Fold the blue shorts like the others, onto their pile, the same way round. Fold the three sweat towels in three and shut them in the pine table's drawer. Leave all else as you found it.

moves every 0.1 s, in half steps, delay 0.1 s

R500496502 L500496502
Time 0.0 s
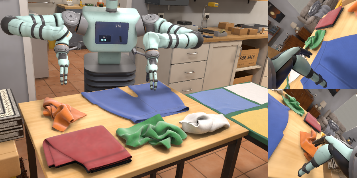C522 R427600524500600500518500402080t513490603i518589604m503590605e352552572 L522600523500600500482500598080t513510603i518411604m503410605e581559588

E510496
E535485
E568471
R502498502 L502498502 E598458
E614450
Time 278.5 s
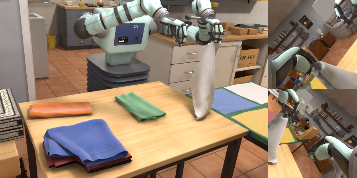C522 R546548500527594481578466447000t512536604i518544606m503542605e448543528 L587548524513593465469537587001t513466603i518453605m504452605e599559615

hold
hold
hold
hold
hold
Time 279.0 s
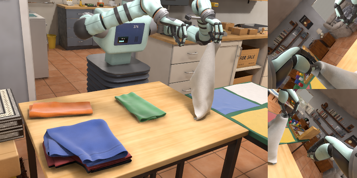C522 R546548500527594481578466447000t512536604i518544606m503542605e448543528 L587548524513593465469537587001t513466603i518453605m504452605e599559615

hold
hold
hold
hold
hold
hold
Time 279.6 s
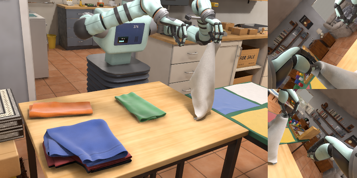C522 R546548500527594481578466447000t512536604i518544606m503542605e448543528 L587548524513593465469537587001t513466603i518453605m504452605e599559615

hold
hold
hold
hold
hold
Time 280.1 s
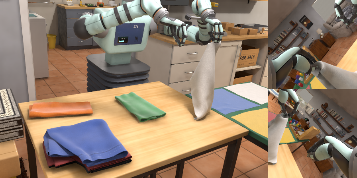C522 R546548500527594481578466447000t512536604i518544606m503542605e448543528 L587548524513593465469537587001t513466603i518453605m504452605e599559615

hold
hold
hold
hold
hold
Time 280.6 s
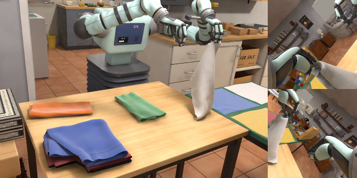C522 R546548500528594481578466447000t512536604i518544606m503542605e448543528 L587548524513593465469537587001t513466603i518453605m504452605e599559615

hold
hold
R498500511497496501500
R495506520495490501500t500501500i500499500m500501500
R493512528494484503500t500495500i500504500m500505500
R491514534491480504500t500496500i500503499m500504500
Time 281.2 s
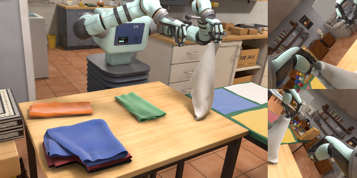C522 R546549502528594480579466450000t512536604i518544606m503542605e447544528 L587548524513593465469537587001t513466603i518453605m504452605e599559615

R491514534490480506500t501491500i500510500m500509500
R491518534490478506500t501497500i500503500m500503500
R493518535491478504500t500493500i499506500m500507500
R493516535491478504500t500497501i499502500m500503501
R492516533491480504500t500492501i500508500m500508501
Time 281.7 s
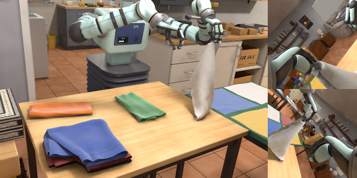C522 R544554511528593476589465470009t513529604i518550605m503550605e442548528 L587548524513593465469537587001t513466603i518453605m504452605e599559615

R492518533492480505500t500497500i500503500m500503500
R492518533491478507500t500493500i500507500m500507500
R493518531490478506500t500499500i500501500m500501500
R493518531490480506500t500494500i500506500m500506500
R495518532488480505500t500498500i500501500m500501500
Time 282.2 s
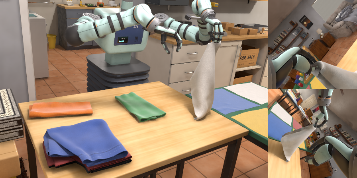C522 R542560519529592473594468492025t512521605i518558605m503558605e438551528 L587548524513593465469537587001t513466603i518453605m504452605e599559615

R497518533485482505500t500493500i500506500m500506500
R499516534482482508500t500498500i500501500m500501500
R502518536480482507500t500494500i500506500m500506500
R507518536480484507500t500499500i500501500m500501500
R510518538480484507500t500493500i500506500m500506500
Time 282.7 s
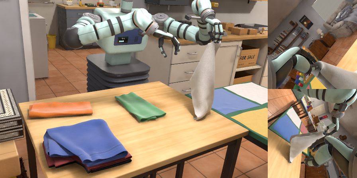C522 R542565527530589464596473513034t512516605i518563605m503563605e438554528 L587548524513593465469537587001t513466603i518453605m504452605e599559615

R512520539480484507500t500498500i500501500m500501500
R514520536482484508500t500493500i500506500m500506500
R516518535482482508500t500499500i500502500m500501500
R520518533481482505500t500494500i500506500m500506500
R522520529481484505500t501498500i500502500m500502500
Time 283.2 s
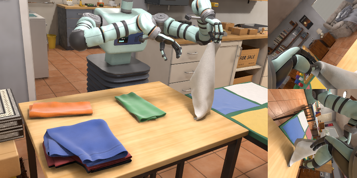C522 R546571536530583453593484532047t512509605i518569606m503569606e443556528 L587548524513593465469537587001t513466603i518453605m504452605e599559615

R523522525480484507500t501494500i500506500m501506500
R525522521480484507500t500497500i500502500m501503500
R529520517483486506500t500495500i500505500m500505500
R531520514485488505500
R537520512487490502500t500496500i500504500m500504500
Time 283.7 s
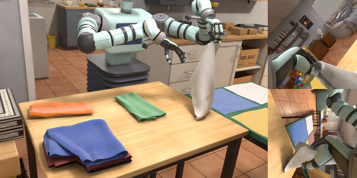C522 R553578542534575443588496547058t513504605i518574606m504575606e452558529 L587548524513593465469537587001t513466603i518453605m504452605e599559615

R540518512490492501500
R533514510493496500500
R523508509496498500500
R510502506
hold
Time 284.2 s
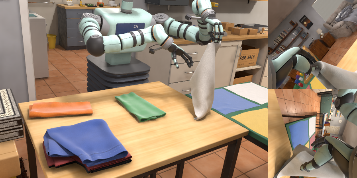C522 R562583544536571439585502553065t513500605i518578606m504578606e461561532 L587548524513593465469537587001t513466603i518453605m504452605e599559615

hold
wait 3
R497496501
hold
hold
hold
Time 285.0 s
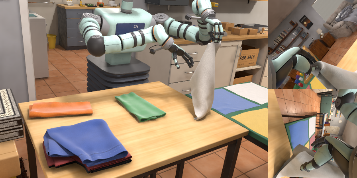C522 R563583544536570439585502553065t513500605i518578606m504578606e461561532 L587548524513593465469537587001t513466603i518453605m504452605e599559615

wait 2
R504498500t500499500i500502500m500502500
R513500498t500496500i500504500m500504500
R518502497
R523504497t500497500i500503500m500503500
R521504496t500497500i500503500m500503500
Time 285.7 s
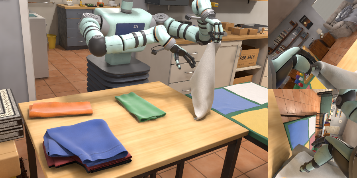C522 R565583543536571439585502553072t512497605i518582606m504582606e463562532 L587548524513593465469537587001t513466603i518453605m504452605e599559615

R519504495t500497500i500503500m500504500
R517506491t500497500i500502500
R515506490
R513508489
R512508488
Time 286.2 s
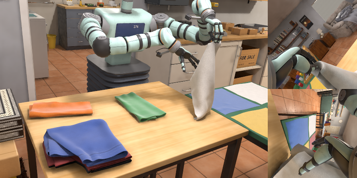C522 R571586541536571439585502553080t512492604i518586605m504586606e467563534 L587548524513593465469537587001t513466603i518453605m504452605e599559615

R511508485
R511510485
R511512485
R509512484
R507512483
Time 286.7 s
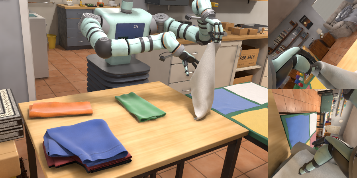C522 R575589537536571439585502553080t513493604i518586605m504586606e469564535 L587548524513593465469537587001t513466603i518453605m504452605e599559615

R505512484
R502508489
R500504493
R499500497
hold
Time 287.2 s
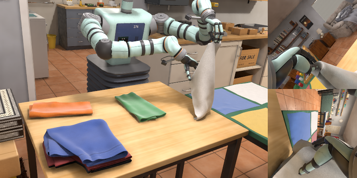C522 R577593533536570439585502553080t512493604i518586605m504586606e470566536 L587548524513593465469537587001t513466603i518453605m504452605e599559615

hold
Rt500502501i500499500m500498500
Rt500505501i499500500m500500499
Rt500510502i500497501m500498500
Rt500503500i500497500m500496500
Rt500503501i500497501m500498501
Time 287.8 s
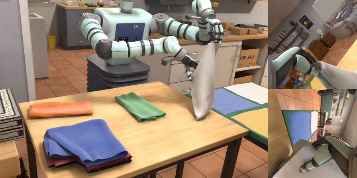C522 R577593533536570439585502553073t513499605i518584606m504585605e470566536 L587548524513593465469537587001t513466603i518453605m504452605e599559615

Rt500497499i500502499m500499500
Rt500499500i500501500
Rt500507501i500495501m500497500
Rt500515501i500491501m500494500
Rt501518501i500490501m500493500
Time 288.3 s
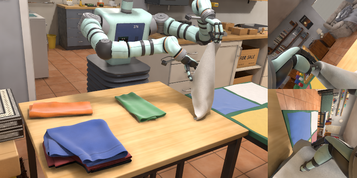C522 R577593533536570439585502553066t513501606i518579607m504581606e470566536 L587548524513593465469537587001t513466603i518453605m504452605e599559615

Rt500493498i500509497m500501499
Ri500511497m500504500
Ri500511497
Ri500505498
Rt500500499i500504498m500498500
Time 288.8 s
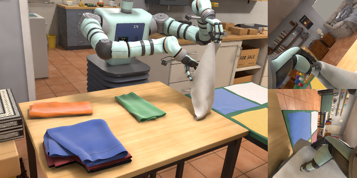C522 R577593533536570439585502553069t512499605i517579607m504581606e470566536 L587548524513593465469537587001t513466603i518453605m504452605e599559615

Rt500502500i500504498
Ri500507498m500500499
Rt500509501i500502500m500498500
Rt500503500i501503498m500497500
Rt500501500i501496499
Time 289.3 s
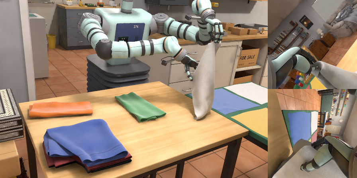C522 R577593533536570439585502553064t513503605i517581607m504579605e470566536 L587548524513593465469537587001t513466603i518453605m504452605e599559615

Rt500502500i500503499
Rt500510500i500499501m500496500
Rt500501500i500497500m500497500
Ri500497499m500498500
Rt500498500i500497499
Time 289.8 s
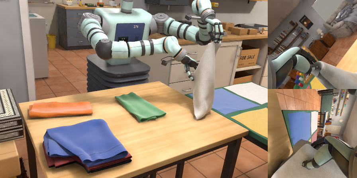C522 R577593533536570439585502553055t513508605i518578606m504574605e470566536 L587548524513593465469537587001t513466603i518453605m504452605e599559615

Rt500508500i500502501m500498500
Rt501515499i500497502m500495500
Rt501520497i500492501m500493499
Rt501517497i500489500m500493499
Rt501512497i500491499m500493499
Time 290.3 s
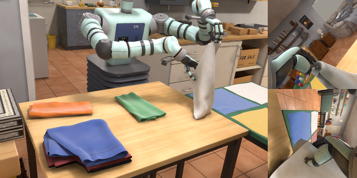C522 R577593533536570439585502553036t513522603i518572607m504569605e470566536 L587548524513593465469537587001t513466603i518453605m504452605e599559615

Rm500494500
Rt500501500i500498498m500495500
Rt499502501i500496499m500493500
Rt499498502i500497499m500496500
Rt499490503i500499500m500502501
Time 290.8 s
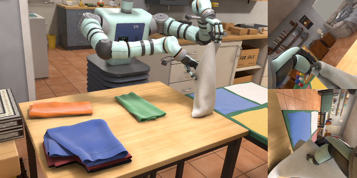C522 R577593533536570439585502553019t514530602i518564605m504559604e470566536 L587548524513593465469537587001t513466603i518453605m504452605e599559615

Rt499485502i500501500m500506501
Rt500486501
Rt500492500
hold
hold
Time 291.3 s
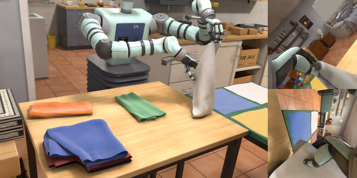C522 R577593533536570439585502553036t513515604i518564605m504564605e470566536 L587548524513593465469537587001t513466603i518453605m504452605e599559615

Rt500501500
Rt500506500i500497500m500498500
Rt501510499i500494499m500497499
Rt501512498i500493499m500496499
Rt501511498i500493499m500495499
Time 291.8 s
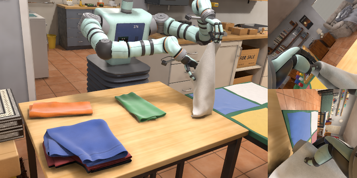C522 R577593533536570439585502553027t513521604i518560605m504562605e470566536 L587548524513593465469537587001t513466603i518453605m504452605e599559615

Rt500508498i500494499m500495499
Rt500507498i500494499m500495499
Rt500506499i500495499m500496500
Rt500506499i500495499m500496500
Rt500507498i500494499m500496500
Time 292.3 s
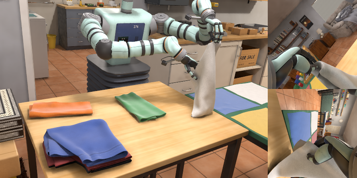C522 R577593533536570439585502553008t514533602i518551604m504555604e470566536 L587548524513593465469537587001t513466603i518453605m504452605e599559615

Rt501508497i499494498m500496499
Rt501508497i499493498m500496499
Rt501508497
Rt501509497i500493498m500497499
Rt501510497i500492498
